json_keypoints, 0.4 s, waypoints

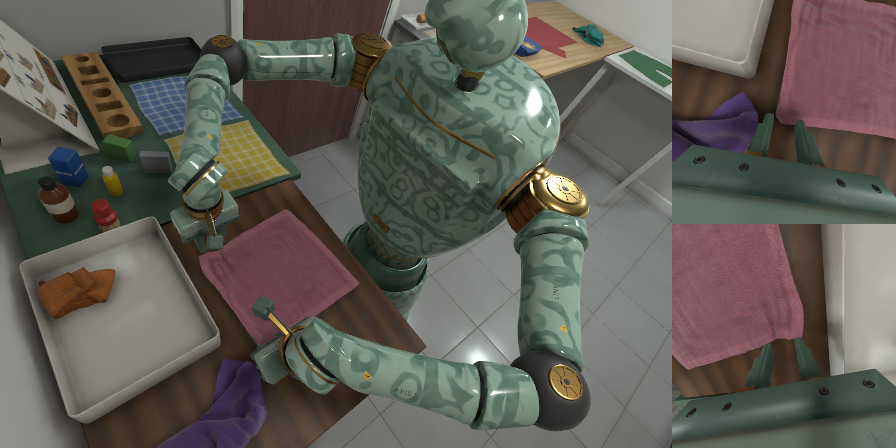R 548 -144 62, -4 -2 -100, 100 -2 -4, 30. L 561 110 68, 0 -44 -90, -100 0 0, 30. Base. Camera 714 263 716, -51 -37 -78, -76 62 21
{"right": {"points": [553.7, -141.4, 182.0, 523.4, -143.3, 63.3, 573.4, -144.3, 61.1]}, "left": {"points": [560.8, 162.9, 175.6, 536.0, 110.0, 67.9, 585.6, 109.9, 68.0]}, "base": [0.0, 0.0, 0.000]}

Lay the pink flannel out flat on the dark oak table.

{"right": {"points": [451.1, -144.8, 250.3, 420.8, -146.7, 131.5, 470.7, -147.9, 129.3]}, "left": {"points": [444.7, 110.6, 252.3, 419.7, 108.3, 132.3, 469.3, 108.1, 132.2]}, "base": [0.0, -0.1, 0.000]}
